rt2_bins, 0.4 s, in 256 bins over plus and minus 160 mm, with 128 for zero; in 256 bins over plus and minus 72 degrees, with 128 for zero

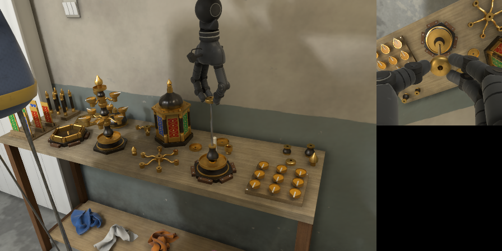R 661 -216 289, 1 0 -100, 18 98 1, 26, tips 0 -25 176, 15 24 177, -15 24 177. Camera -69 -799 643, 65 62 -44, 67 -74 -6

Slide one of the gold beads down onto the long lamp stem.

0 127 127 95 129 115 128 235 128 128 128 128 128 128 128 128 128
